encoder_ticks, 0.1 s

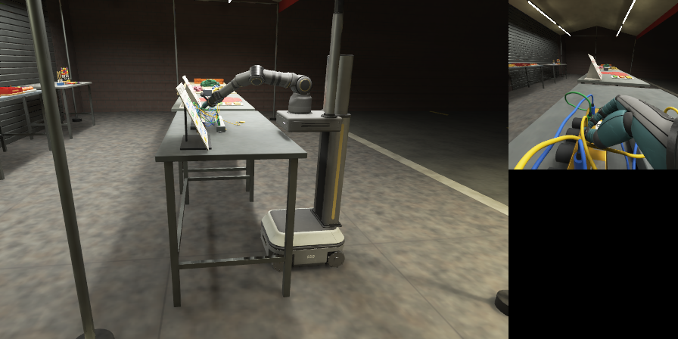R joints -7 75 -50 70 -36 14 154, 632 -341 906, 66 -28 -69, -24 -96 17, 0, tips 17 34 104, 15 48 105, 6 37 53. Torso joints 576. Base. Camera 626 1857 1203, -16 -94 -31, -99 16 2
1969,2901,1474,2839,1633,2204,3802,0,17,34,104,15,48,105,6,37,53,576,0,0,2048

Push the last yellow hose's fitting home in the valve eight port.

1975,2900,1480,2834,1643,2207,3784,0,15,46,99,16,33,99,6,38,53,575,0,0,2048
